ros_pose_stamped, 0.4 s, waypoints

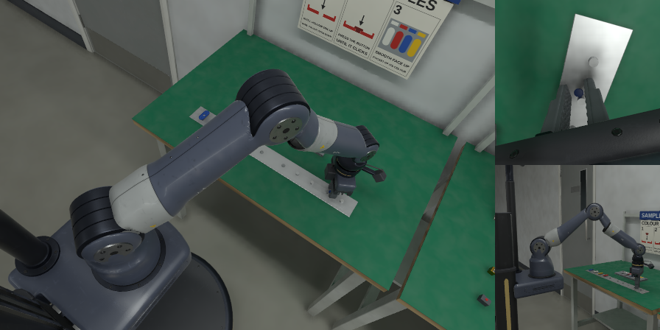R 543 -299 17, 0 -1 -100, -86 -51 1, 19. Base. Camera -13 -318 849, 48 27 -84, 57 -82 7
pose: {position: {x: 0.5427, y: -0.2993, z: 0.0168}, orientation: {x: 0.868, y: -0.497, z: 0.001, w: 0.005}}
gripper: {position: 0.0190}
base: {forward: 0.0000, left: 0.0000, turn_left: 0.000}

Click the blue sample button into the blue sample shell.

pose: {position: {x: 0.5427, y: -0.2989, z: 0.0210}, orientation: {x: 0.868, y: -0.497, z: 0.001, w: 0.005}}
gripper: {position: 0.0090}
base: {forward: 0.0001, left: -0.0001, turn_left: 0.000}
